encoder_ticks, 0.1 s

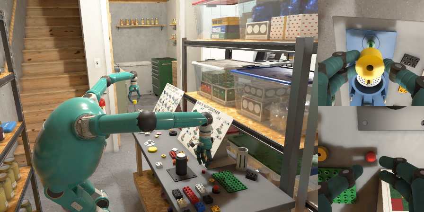R joints 118 76 -100 67 110 -80 -82, 605 -418 57, 0 1 -100, -9 100 1, 22, tips 0 -20 145, 12 19 146, -12 19 146. L joints 126 95 -112 45 -67 91 -26, 474 674 132, -1 0 -100, 100 1 -1, 30, tips 0 24 145, 12 -23 147, -12 -23 147. Torso joints 382. Base. Camera 80 -1427 683, 27 92 -27, 96 -29 -3
3395,2915,912,2809,3298,1139,1110,22,0,-20,145,12,19,146,-12,19,146,3480,3126,775,2559,1290,3081,1747,30,0,24,145,12,-23,147,-12,-23,147,382,0,0,2048

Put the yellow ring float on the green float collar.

3395,2915,912,2809,3298,1139,1110,22,0,-20,145,12,20,147,-12,20,147,3475,3127,775,2563,1292,3076,1748,15,0,13,142,12,-15,144,-12,-15,144,382,0,0,2048
